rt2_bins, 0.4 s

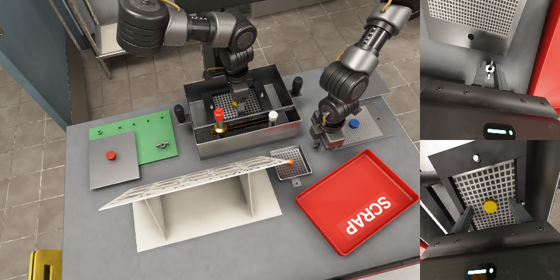R 401 -38 71, 0 0 -100, -100 -6 0, 78. L 583 188 13, 0 0 -100, 100 6 0, 18. Base. Camera 996 -152 865, -51 0 -86, 16 98 -9

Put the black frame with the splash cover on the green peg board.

0 128 128 124 129 127 128 0 128 128 128 128 128 128 255 128 128 128
